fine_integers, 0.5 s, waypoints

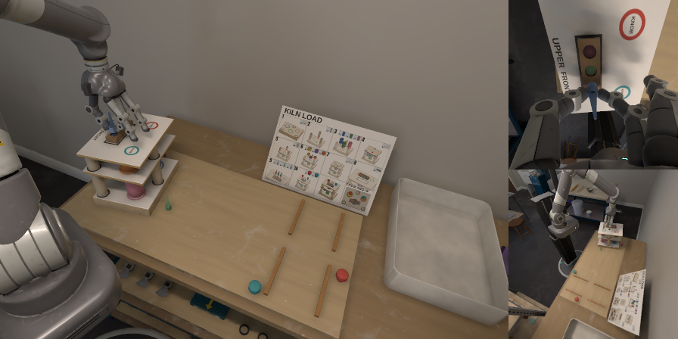R 415 368 1118, -5 -9 -100, 41 -91 6, 14, tips 0 -20 175, 30 96 176, 0 17 177, -30 95 176. Base. Camera 56 -460 1711, 59 44 -67, 66 -75 8
41497,36807,111840,30010,6334,-1050,1403,0,-2030,17498,3034,9573,17629,0,1703,17706,-3034,9465,17630,0,0,0

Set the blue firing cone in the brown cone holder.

41506,36961,110517,29910,6452,-1214,0,0,-807,17111,3034,9564,17636,0,-283,16906,-3034,9456,17637,-11,2,1
